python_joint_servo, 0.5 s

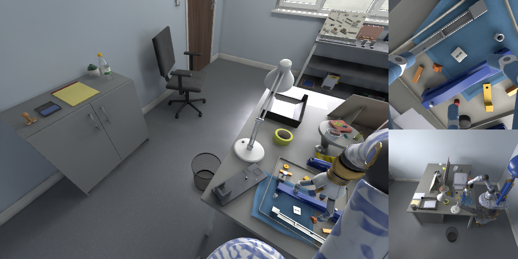R joints -9 26 -20 112 9 49 -41, 450 -62 130, -10 -1 -99, 90 41 -10, 103, tips 0 -63 147, 50 29 147, -49 28 147. Torso joints 479. Base. Head 31 46. Camera 9 193 764, 59 36 -72, 52 -85 0
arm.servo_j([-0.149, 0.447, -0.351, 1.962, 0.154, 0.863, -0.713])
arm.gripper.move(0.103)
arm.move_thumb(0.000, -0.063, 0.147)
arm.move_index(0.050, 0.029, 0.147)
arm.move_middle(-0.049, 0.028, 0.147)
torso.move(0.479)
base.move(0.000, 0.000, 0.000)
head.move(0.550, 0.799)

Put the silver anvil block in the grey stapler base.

arm.servo_j([-0.177, 0.425, -0.371, 2.108, 0.237, 0.649, -0.550])
arm.gripper.move(0.067)
arm.move_thumb(0.000, -0.048, 0.147)
arm.move_index(0.032, 0.018, 0.147)
arm.move_middle(-0.031, 0.017, 0.147)
